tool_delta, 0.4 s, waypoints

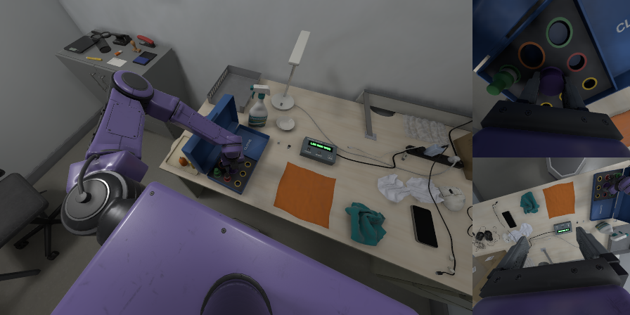R 399 123 167, 0 100 0, -91 0 42, 94. L -17 708 320, 0 100 0, 96 0 27, 44. Base. Head 25 62. Camera 751, 0 88 47, 100 0 0

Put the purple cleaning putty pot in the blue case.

R500500500 L499500500500500500515
